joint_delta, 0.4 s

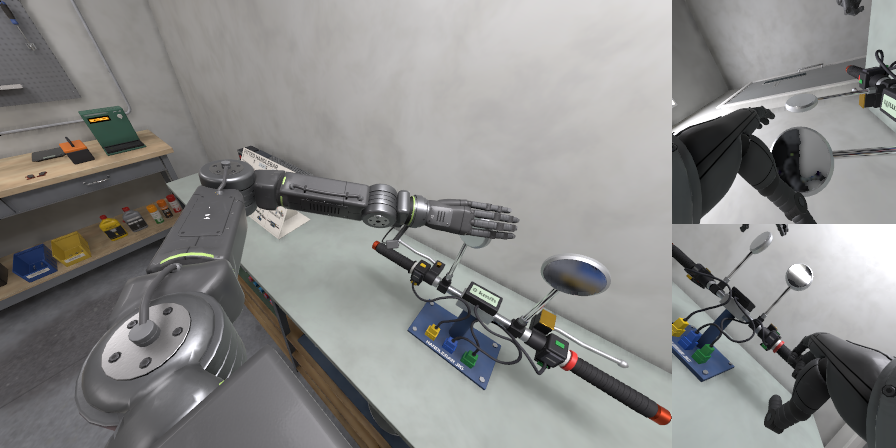R joints 5 75 -62 135 -57 -50 110, 390 -211 159, 62 16 -77, 74 19 64, 31, tips 12 9 91, 13 69 91, 5 36 62, -8 34 55, -18 32 50. L joints 90 61 -97 115 65 3 -35, 566 96 391, 86 -34 -38, 19 90 -39, 81, tips 12 31 89, 18 -110 90, 3 -110 91, -11 -111 88, -26 -104 71. Torso joints 871. Base. Head 43 40. Camera 114 58 691, 56 53 -64, 69 -73 0

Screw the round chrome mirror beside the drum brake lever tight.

R500500500500499500501499t500500500i500500500m500500500l500500500 L191443898520380281687500t500500500i500500500m500500500r500500500l500499499 B500500500
